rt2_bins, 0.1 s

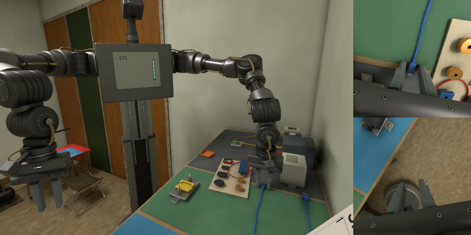R 552 -310 985, 8 0 -100, -5 -100 0, 27. L 575 362 870, -4 5 -100, -79 -62 0, 26. Base. Camera 1020 -136 1284, -91 33 -23, 35 94 -4

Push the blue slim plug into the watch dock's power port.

0 128 128 128 128 128 128 193 128 128 128 128 128 128 195 128 128 128
